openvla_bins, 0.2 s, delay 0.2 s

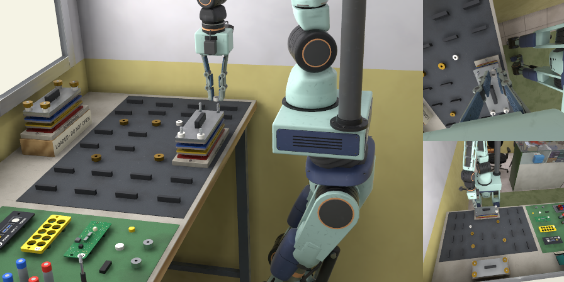R 14 -139 1859, 4 91 42, 96 7 -26, 18. Base. Camera 776, -5 -91 -41

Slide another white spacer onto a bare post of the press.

128 129 129 128 128 128 23 128 128 128
